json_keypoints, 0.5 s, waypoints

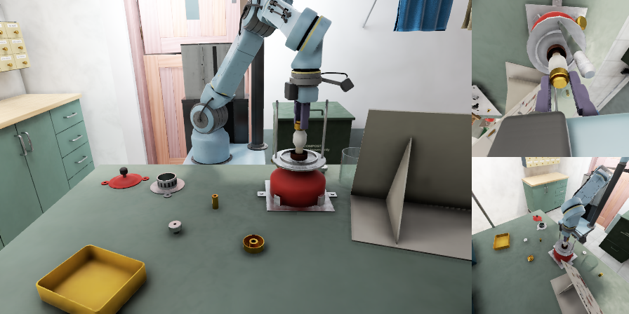R 493 289 200, 0 1 -100, -96 -26 0, 27. Base. Camera 1184 180 405, -92 -7 -39, -6 100 -3
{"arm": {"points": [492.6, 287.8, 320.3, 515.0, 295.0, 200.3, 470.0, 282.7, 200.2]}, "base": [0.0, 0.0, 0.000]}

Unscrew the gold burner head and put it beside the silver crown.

{"arm": {"points": [480.2, 297.4, 321.4, 483.3, 316.7, 201.6, 477.8, 280.2, 201.2]}}
